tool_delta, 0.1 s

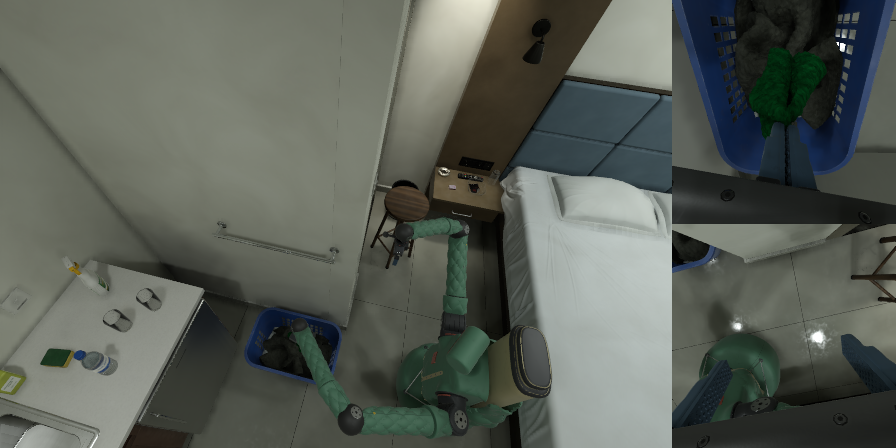R 378 1469 879, 0 100 0, 24 0 97, 110. L -158 1873 560, -13 99 7, -47 0 -88, 2. Camera 2362, 3 81 59, 100 -4 0

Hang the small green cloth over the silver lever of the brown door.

R500487502502506497460 L506500483500500501498
